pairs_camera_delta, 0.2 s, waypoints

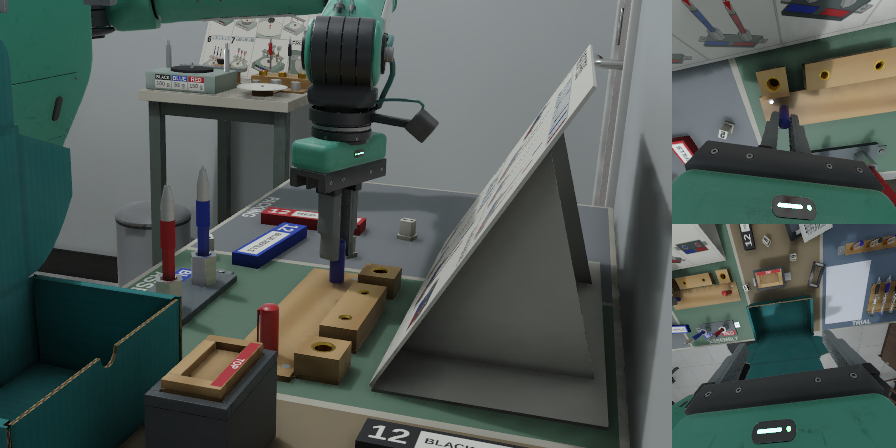R -171 -141 509, -4 96 29, -24 27 -93, 110. L 1 24 931, -4 96 28, -60 20 -77, 15. Camera 1156, 4 -96 -28

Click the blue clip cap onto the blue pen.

R: position x=+0 y=+0 z=+0 rotation rx=-0.1 ry=+0.0 rz=+0.0 | L: position x=+1 y=-22 z=-6 grip=-15
